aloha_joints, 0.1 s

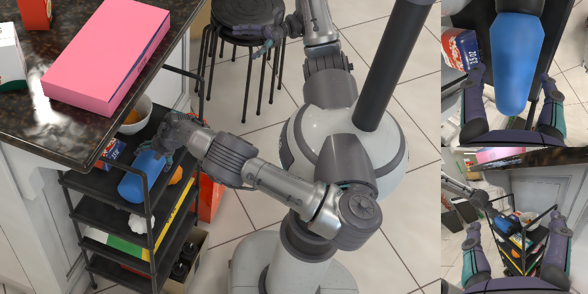R joints 161 36 -82 136 71 -102 -89, 188 -326 930, 90 44 -7, 44 -90 0, 83, tips 0 -50 96, 8 49 97, -8 49 97. L joints 100 -23 42 58 -74 -40 59, 399 -115 732, 38 -15 -91, -85 35 -40, 69, tips 0 39 99, 8 -41 99, -8 -41 99. Torso joints 203. Camera 297 669 1812, -4 -61 -79, -100 0 6
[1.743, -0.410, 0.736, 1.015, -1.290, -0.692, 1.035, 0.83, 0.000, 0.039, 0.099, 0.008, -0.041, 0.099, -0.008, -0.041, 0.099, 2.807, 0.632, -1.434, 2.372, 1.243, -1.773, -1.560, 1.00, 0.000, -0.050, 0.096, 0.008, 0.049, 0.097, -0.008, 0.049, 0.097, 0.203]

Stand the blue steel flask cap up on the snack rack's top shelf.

[1.569, -0.411, 0.828, 0.828, -1.414, -0.767, 0.952, 0.76, 0.000, 0.038, 0.098, 0.008, -0.041, 0.099, -0.008, -0.041, 0.099, 2.806, 0.631, -1.434, 2.372, 1.243, -1.774, -1.560, 1.00, 0.000, -0.050, 0.096, 0.008, 0.049, 0.097, -0.008, 0.049, 0.097, 0.203]
